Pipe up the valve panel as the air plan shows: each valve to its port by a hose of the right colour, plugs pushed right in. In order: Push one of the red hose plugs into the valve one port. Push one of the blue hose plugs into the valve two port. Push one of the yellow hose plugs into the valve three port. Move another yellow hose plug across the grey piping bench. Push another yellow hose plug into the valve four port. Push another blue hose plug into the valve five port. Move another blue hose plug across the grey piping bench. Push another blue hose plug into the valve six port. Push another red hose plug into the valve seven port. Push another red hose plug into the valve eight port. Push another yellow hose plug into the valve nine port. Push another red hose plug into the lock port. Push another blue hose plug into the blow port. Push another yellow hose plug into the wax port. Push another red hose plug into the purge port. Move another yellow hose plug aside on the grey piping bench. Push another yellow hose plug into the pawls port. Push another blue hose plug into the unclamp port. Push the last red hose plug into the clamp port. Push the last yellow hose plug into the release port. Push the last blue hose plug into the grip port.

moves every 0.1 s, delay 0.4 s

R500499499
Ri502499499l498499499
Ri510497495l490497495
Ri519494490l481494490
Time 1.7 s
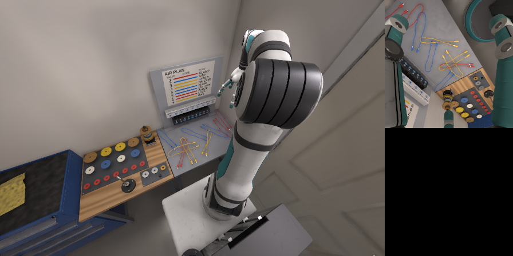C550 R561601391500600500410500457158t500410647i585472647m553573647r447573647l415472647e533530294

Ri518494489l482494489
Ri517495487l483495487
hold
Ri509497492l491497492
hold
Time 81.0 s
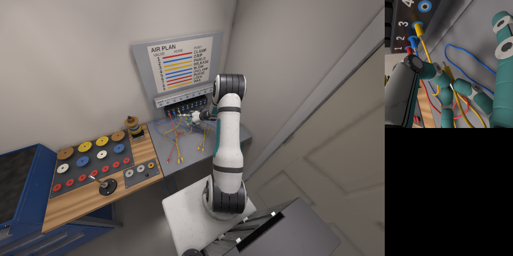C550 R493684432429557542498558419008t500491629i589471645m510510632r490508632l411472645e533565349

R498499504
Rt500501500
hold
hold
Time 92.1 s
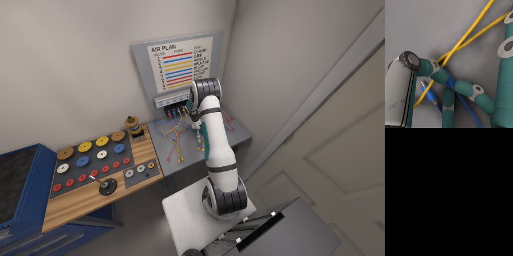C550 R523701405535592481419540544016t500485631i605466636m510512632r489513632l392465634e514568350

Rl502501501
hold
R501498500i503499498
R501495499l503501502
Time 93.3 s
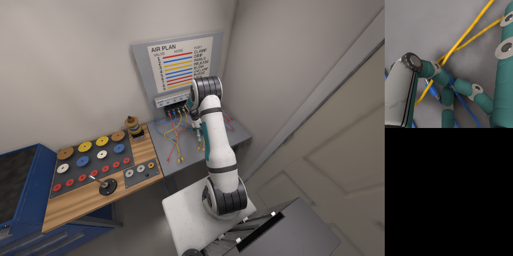C550 R523697405535592481419540544012t500488630i602467639m510510632r490511632l405469642e515565348

hold
hold
hold
hold
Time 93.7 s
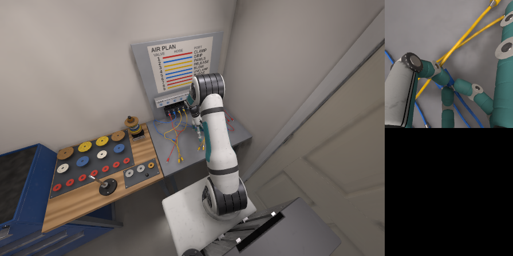C550 R523690405535592481419540544012t500488630i602467639m510510632r490511632l407470643e515561345

hold
hold
hold
R498496503502496500500
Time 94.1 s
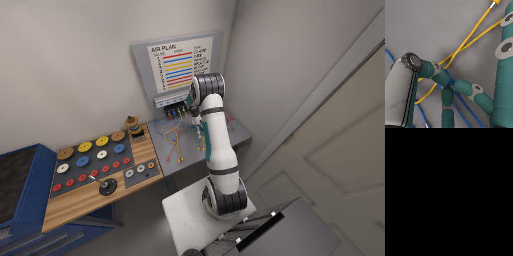C550 R523690405535592481419540544012t500488630i602467639m510510632r490511632l407470643e515561345

R496492507505491501500t500502499m496498498r504498498l500500501
R493489510508483501500i499500501l502501501
R492488513511476501500m496498497r504497497l503501502
R491488513512472502500i498500501
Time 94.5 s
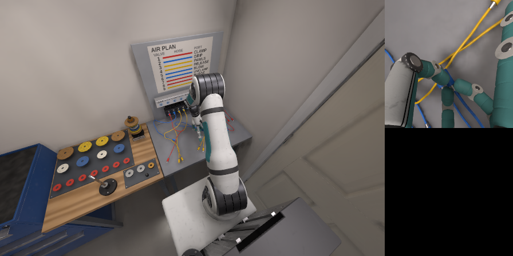C550 R523689405535592482419540543012t500488630i602467639m510510632r490511632l407470643e515560344

R491489513512470502500l502500501
R492491513512469503500i498500501
R493492513511469504500i497501502
R494493512510469504500i497501502r504499498
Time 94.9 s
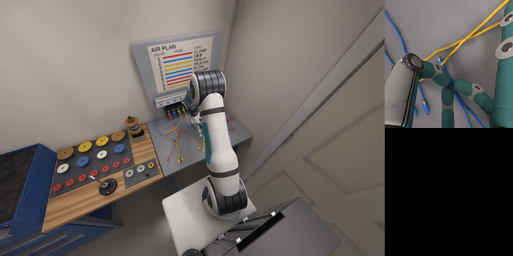C550 R520685411536593505409534523010t500489629i601467640m510510632r490511632l409471644e514553337

R494494512510469504500t500501500m495498498r504498498
R494495512509472505500
R494496512508474505500
R494498513509473505500t500501500m495498497r505497497
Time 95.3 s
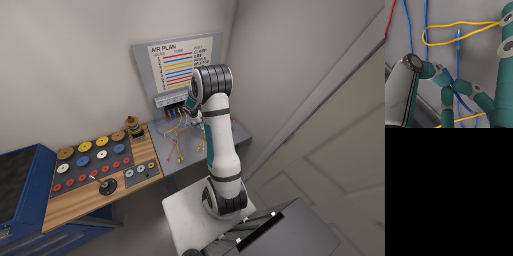C550 R516681418522591535406529483010t500489629i598468641m510510632r490510632l411471645e517547331

R494499514511472505500
R494500515513472505500t500501500m495498497
R494502517514471505500t500501500
R493504517514471505500
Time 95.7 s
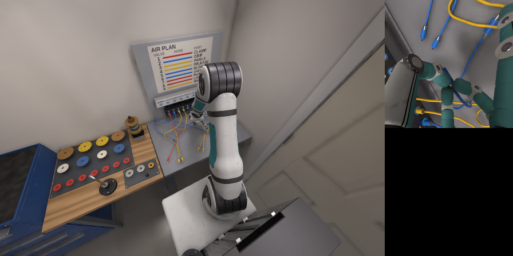C550 R511680425497586552420529448009t500490629i596468642m510509632r490510632l411471645e522546330

R493506518514472506500t500501500m495497497
R493507519513473507500
R492507520513474507500
R492506520512478506500
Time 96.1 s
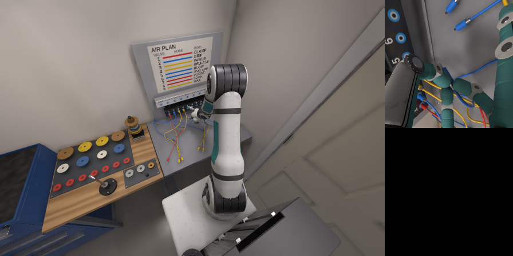C550 R507680432467573559447537424008t500491629i596468642m510509632r490510632l411471645e529552338

R492504519510484504500
R493502516506491502500
R495500510
R497499505501499500500
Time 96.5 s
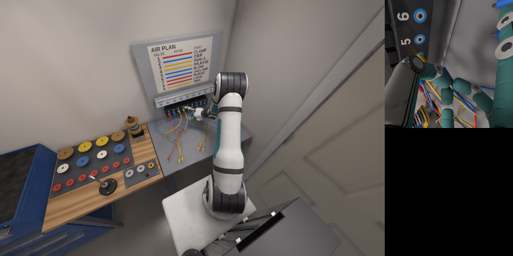C550 R503682439440560554473549417008t500492629i596468642m510509632r490509632l411470645e535562347

R500499502501500500500
R501499500
hold
hold
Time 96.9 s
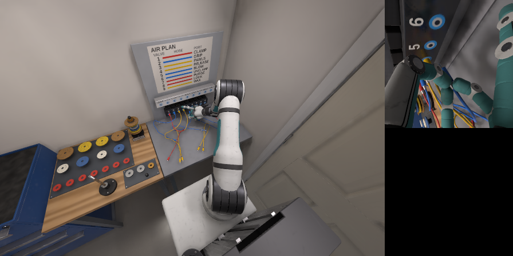C550 R499684446430553548485556418007t500492629i596468642m510509632r490509632l411471645e536571353

hold
hold
R499499498
hold
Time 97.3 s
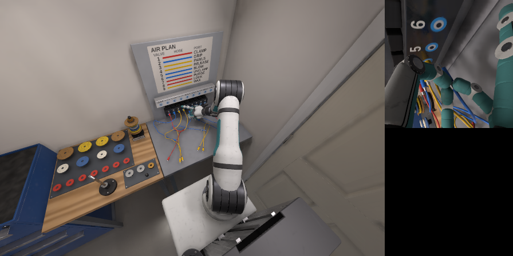C550 R499684447430552549485556419007t500492629i596468642m510509632r490509632l411471645e537571353

R500498499
hold
hold
R500498504498499502500
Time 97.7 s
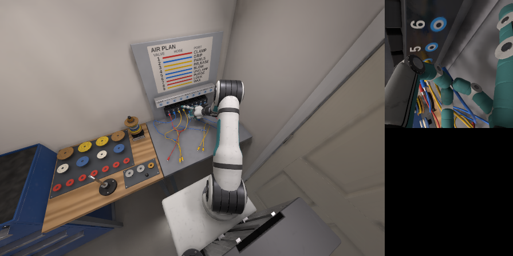C550 R499684447430552549485556419007t500492629i596468642m510509632r490509632l411471645e536571353

R501498509496498503500
R501498510496498503500
R499498509496498503500
R498498508
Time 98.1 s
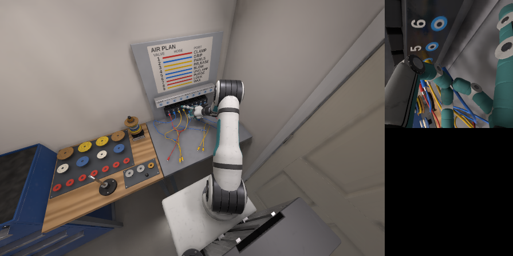C550 R499683447430552548485556418007t500492629i596468642m510509632r490509632l411471645e537572353

R497498506
R496498505
R497499505
R499498503
